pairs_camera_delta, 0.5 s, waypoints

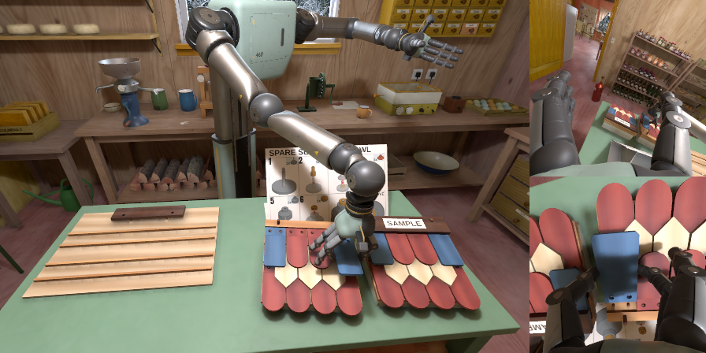R 213 203 681, 0 85 52, -100 -3 4, 52, tips 0 -36 145, 23 78 145, 0 34 146, -23 87 141. L 550 -397 838, 20 58 -79, -93 -15 -34, 126, tips 0 76 145, 23 -74 147, 0 -74 147, -23 -74 147. Base. Camera 654, 0 -84 -54

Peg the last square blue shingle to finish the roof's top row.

R: position x=+2 y=-19 z=+29 rotation rx=+0.1 ry=+0.0 rz=+0.1 grip=-15 thumb thumb_x=+0 thumb_y=+25 thumb_z=-7 index index_x=+0 index_y=+0 index_z=+0 middle middle_x=+0 middle_y=-37 middle_z=-13 ring ring_x=+0 ring_y=+2 ring_z=-1 | L: position x=+0 y=+0 z=+0 index index_x=+0 index_y=+0 index_z=+0 middle middle_x=+0 middle_y=+0 middle_z=+0 ring ring_x=+0 ring_y=+0 ring_z=+0 | base forward=-1 left=-1 turn_left=+0.0
